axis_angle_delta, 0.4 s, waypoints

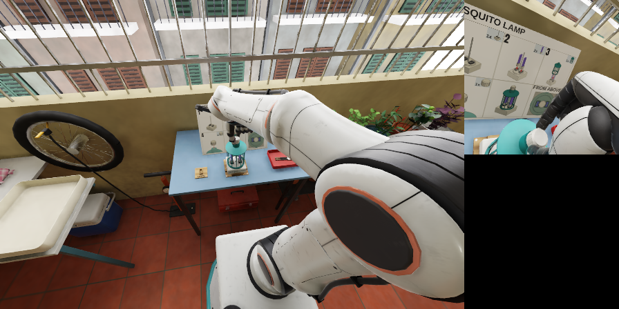R 554 45 1113, 0 1 -100, 82 -58 0, 13, tips 21 43 176, 22 90 177, 9 64 89, -14 60 80, -31 59 73. Base. Head -9 49. Camera 18 144 1615, 65 -10 -75, -15 -99 0

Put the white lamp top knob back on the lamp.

position: 0.2 0.0 0.0; rotation: -0.01 0.00 -1.00 44.7; gripper: 0.0; thumb: 0.4 1.2 -0.3; index: 0.1 -1.3 -0.3; middle: 0.0 0.0 0.0; ring: 0.0 0.0 0.0; little: 0.1 -0.1 0.1
base: 0.0 0.0 0.0
head: -0.1 0.0
